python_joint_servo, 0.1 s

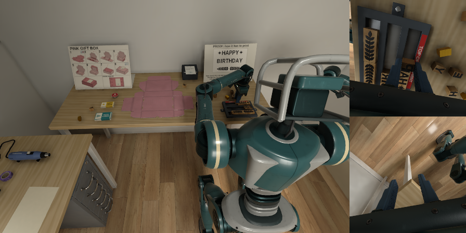R joints 121 82 -101 121 -76 104 -19, 341 -359 147, 1 0 -100, -86 50 0, 42. L joints 88 -2 -83 61 -95 95 153, 517 -56 59, 0 0 -100, 100 1 0, 25. Torso joints 273. Base. Camera -326 363 801, 69 -1 -72, -3 -100 -1
right.servo_j([2.110, 1.428, -1.768, 2.111, -1.329, 1.812, -0.338])
right.gripper.move(0.042)
left.servo_j([1.544, -0.033, -1.451, 1.058, -1.659, 1.664, 2.663])
left.gripper.move(0.025)
torso.move(0.273)
base.move(0.000, 0.000, 0.000)

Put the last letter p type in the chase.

left.servo_j([1.534, -0.036, -1.457, 1.051, -1.664, 1.654, 2.658])
left.gripper.move(0.019)
